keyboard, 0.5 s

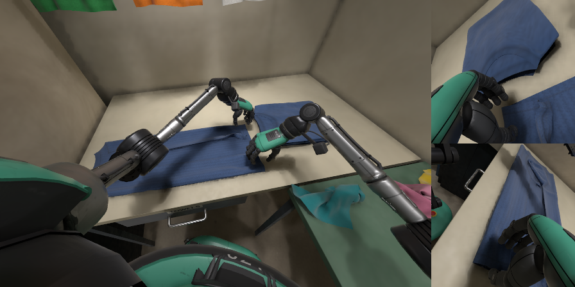R 159 453 297, 0 100 1, -100 0 -8, 42, tips 15 19 124, 21 76 125, 4 75 125, -13 76 122, -28 78 109. L 113 450 501, 0 100 1, -95 1 -31, 42, tips 15 -18 125, 21 -75 126, 4 -76 125, -13 -76 122, -28 -77 110. Base. Head 17 46. Camera 1341, -2 77 64, 100 2 0

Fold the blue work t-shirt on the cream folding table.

R> d2 f20 s1 k1 q3 j5 x1 L> d15 f21 w5 e5 j2 x1
